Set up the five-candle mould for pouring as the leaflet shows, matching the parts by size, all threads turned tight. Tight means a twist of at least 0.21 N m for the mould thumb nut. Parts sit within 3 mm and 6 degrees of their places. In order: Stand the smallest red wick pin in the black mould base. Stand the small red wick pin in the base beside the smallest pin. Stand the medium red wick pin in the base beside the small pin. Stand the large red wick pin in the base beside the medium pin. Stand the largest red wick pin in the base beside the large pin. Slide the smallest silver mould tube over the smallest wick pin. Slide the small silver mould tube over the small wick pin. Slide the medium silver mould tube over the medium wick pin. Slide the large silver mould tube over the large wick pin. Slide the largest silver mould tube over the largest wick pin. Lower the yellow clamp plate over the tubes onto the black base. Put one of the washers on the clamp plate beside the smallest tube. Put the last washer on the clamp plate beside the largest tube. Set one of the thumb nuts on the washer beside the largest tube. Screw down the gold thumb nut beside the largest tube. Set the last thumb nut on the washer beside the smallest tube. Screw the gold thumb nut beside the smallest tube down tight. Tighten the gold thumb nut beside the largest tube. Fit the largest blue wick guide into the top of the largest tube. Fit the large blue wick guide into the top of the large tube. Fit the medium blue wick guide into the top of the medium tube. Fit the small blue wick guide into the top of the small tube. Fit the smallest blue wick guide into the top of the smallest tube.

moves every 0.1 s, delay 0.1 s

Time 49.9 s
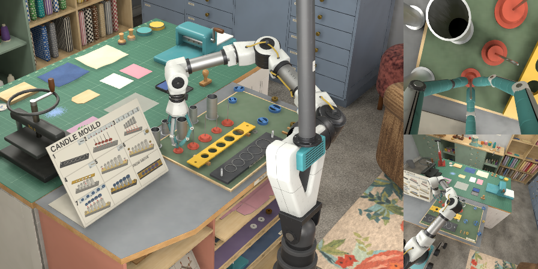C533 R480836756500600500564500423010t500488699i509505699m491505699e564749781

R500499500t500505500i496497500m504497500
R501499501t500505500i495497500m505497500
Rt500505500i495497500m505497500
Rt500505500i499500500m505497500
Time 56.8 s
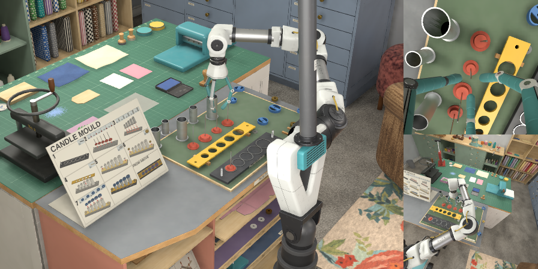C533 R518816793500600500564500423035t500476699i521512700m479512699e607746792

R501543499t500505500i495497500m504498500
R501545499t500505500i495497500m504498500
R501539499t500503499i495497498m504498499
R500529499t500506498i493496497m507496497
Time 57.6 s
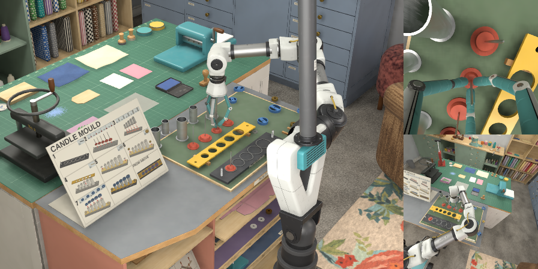C533 R518836793501600500564500423010t500489698i510505698m490506698e606754794

hold
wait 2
R501498499t500504500i495497500m504498500
R501499500
Rt500504500i495497500m505498500
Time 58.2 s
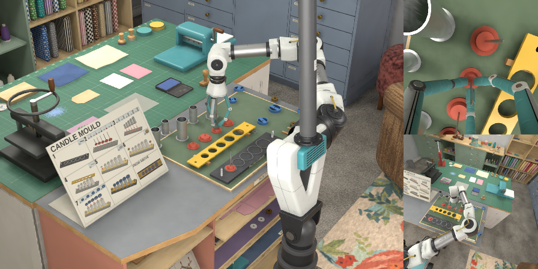C533 R518836793500600500564500423008t500489699i509505700m491505700e606754794

Rt500504500i495497500m504498500
Rt500504500i496497500m504497500
Rt500501500i498498499m501499499
Rt500504498i493496496m507496497
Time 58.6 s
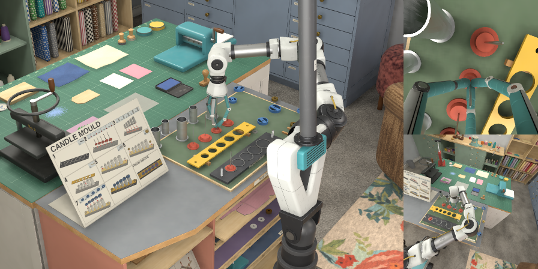C533 R518836793500600500564500423001t500493700i505503701m494503700e607754794

Rt500505498i492495496
Rt500505498i493496497m507496497
R500498499
R500496499
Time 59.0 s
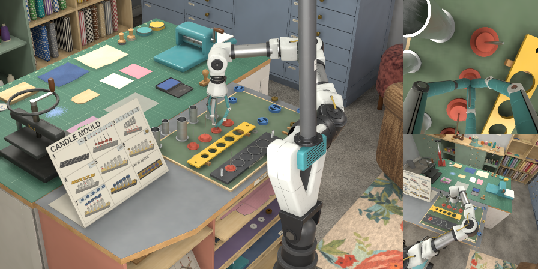C533 R518836793500600500564500423000t500493699i504503699m495503699e607754794

R501492498e502496499
R502482492e503492498
R505473484500499500500e506488497
R509471469
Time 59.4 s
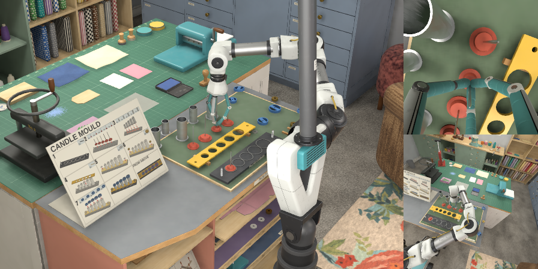C533 R519833792500600500564500423000t500493699i504503699m495503699e607753794

R515477455500498500500
R518486444500498500500
R519494439499497500500
R519499438
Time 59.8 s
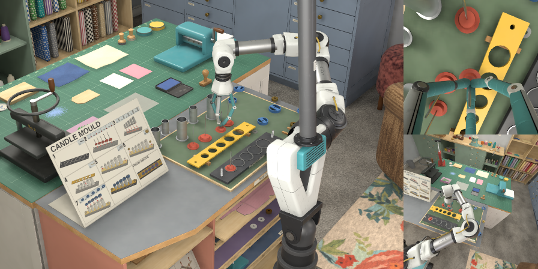C533 R523826777500600501566501425000t500493699i504503699m495503699e610749793

R520501438499498499500e502493498
R520501438500498499500
R520501438500497500500i495496497m506495497
R519502438499497500500
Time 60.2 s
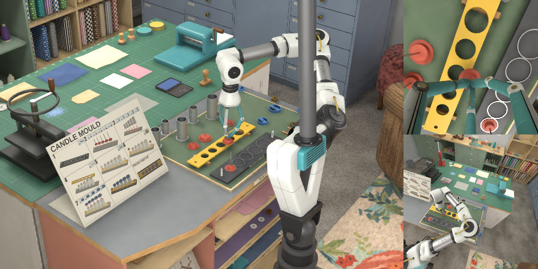C533 R530827756500600501568500426000t500493699i504503699m495503699e611746792

R519502440499497500500
R517503448
R513504458e486492496
R508503474
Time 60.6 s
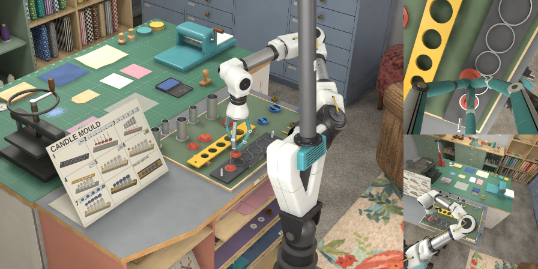C533 R536828736500600501570501428000t500493699i504502699m495503699e605743791

R504501487t500504499i496497499m503496499
hold
Rm504497498
Rt500504498
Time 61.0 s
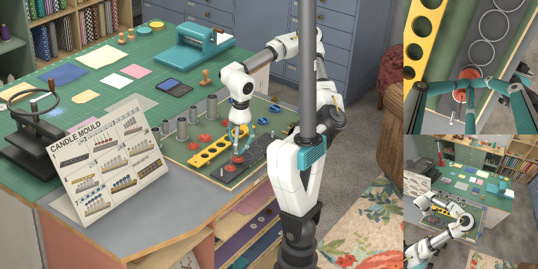C533 R538829732500600500570500428000t500492699i505503700m494502700e602741790

R500500499500499500500
R501504499
R502509499
R502511499
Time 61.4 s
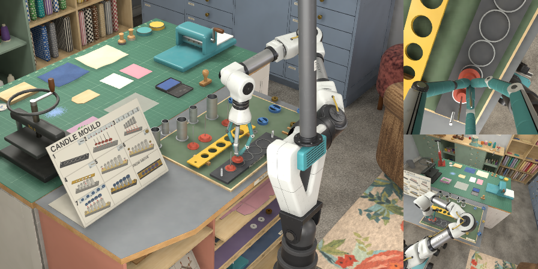C533 R538830732500600500570500429000t500492699i505503700m494503699e603741790

R502511499
hold
R500503498
hold
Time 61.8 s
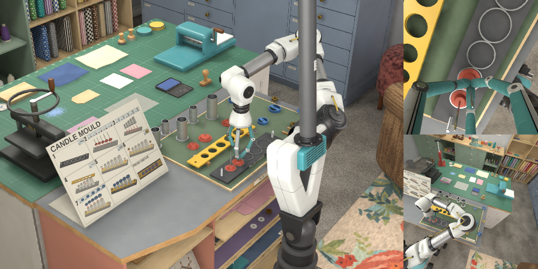C533 R538833732500600500571500429000t500492699i505503700m494503699e602743791

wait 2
Rt500503499i497498499m503498499
R500499499t500501500i499499500m501499500
Rt500499500i501500500m499500500
R500497499t500499500i501501500m499501500
R499485499t500498500i502501500m498501500
R497471501500498500500t500497500i502501500m498501500
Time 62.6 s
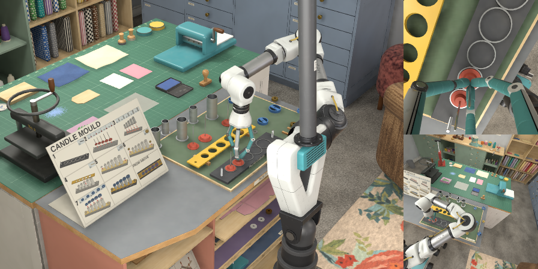C533 R538833732500600500571500429003t500491699i506503700m493504699e602743791

R490457506500495500500t500494500i506503500m495503500
R482452512500492500500t500489500i511506500m490506500
R470458520500491500500t500488501i512507500m489507500e496489494
R461469526500490500500t500493501
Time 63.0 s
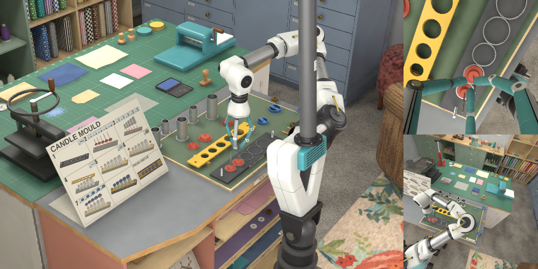C533 R535821734500600500574500433018t500483699i512507700m487507699e604740790

R454481531500490500500t500498500
R451489534500490500500
R450493535501491500500
R449495535501491500500e470504496
